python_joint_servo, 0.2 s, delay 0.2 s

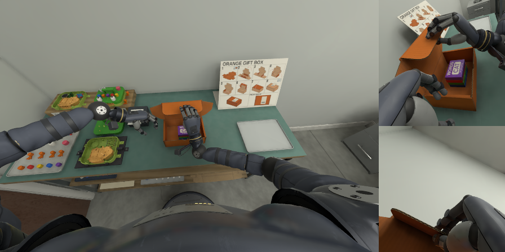R joints 26 23 -74 86 -110 -71 130, 534 -16 206, 97 25 5, -5 0 100, 0, tips 15 38 124, 21 52 125, 4 52 124, -13 52 123, -28 50 110. L joints 65 58 -86 102 110 -39 -30, 475 152 141, -17 -25 -95, -52 84 -13, 42, tips 15 -18 124, 24 -75 126, 7 -75 125, -10 -40 67, -22 -39 59. Torso joints 770. Base. Head -6 56. Camera 120 -7 670, 56 -6 -83, -10 -99 0
right.servo_j([0.462, 0.404, -1.300, 1.501, -1.923, -1.246, 2.271])
right.gripper.move(0.000)
right.move_thumb(0.015, 0.038, 0.124)
right.move_index(0.021, 0.052, 0.125)
right.move_middle(0.004, 0.052, 0.124)
right.move_ring(-0.013, 0.052, 0.123)
right.move_little(-0.028, 0.050, 0.110)
left.servo_j([1.133, 1.016, -1.505, 1.779, 1.912, -0.678, -0.520])
left.gripper.move(0.042)
left.move_thumb(0.015, -0.018, 0.124)
left.move_index(0.024, -0.075, 0.126)
left.move_middle(0.007, -0.075, 0.125)
left.move_ring(-0.010, -0.040, 0.067)
left.move_little(-0.022, -0.039, 0.059)
torso.move(0.770)
base.move(0.000, 0.000, 0.000)
head.move(-0.105, 0.976)

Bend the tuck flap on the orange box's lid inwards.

right.servo_j([0.461, 0.403, -1.299, 1.495, -1.918, -1.248, 2.281])
right.move_thumb(0.015, 0.050, 0.120)
right.move_index(0.021, 0.050, 0.125)
right.move_middle(0.004, 0.046, 0.122)
right.move_ring(-0.011, 0.045, 0.120)
right.move_little(-0.029, 0.050, 0.110)
left.servo_j([1.134, 1.073, -1.485, 1.798, 1.932, -0.582, -0.280])
left.move_thumb(0.015, -0.019, 0.124)
left.move_little(-0.021, -0.039, 0.059)
